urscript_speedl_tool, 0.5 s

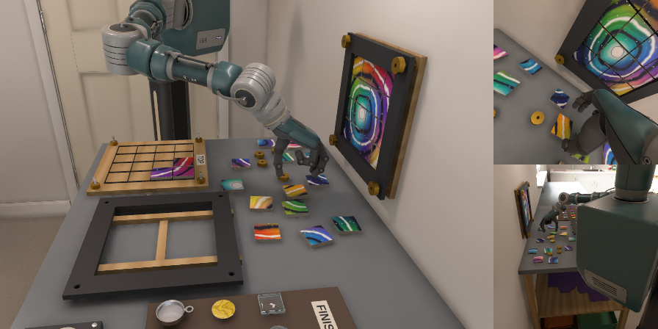R 120 391 738, 1 100 0, 99 -1 12, 62, tips 15 8 124, 24 85 126, 6 85 126, -10 40 66, -21 39 60. Base. Camera 452, 1 46 89, 100 -2 0

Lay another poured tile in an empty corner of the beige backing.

speedl(in_tool([0.000, 0.000, 0.078, 0.00, 0.00, 0.00]), a=5)
rq_move(90)
set_thumb([0.000, 0.000, 0.000])
set_index([0.000, 0.000, 0.000])
set_middle([0.000, 0.000, 0.000])
set_ring([0.000, 0.000, 0.000])
set_little([0.000, 0.000, 0.000])
set_base([0.000, 0.000, 0.000])
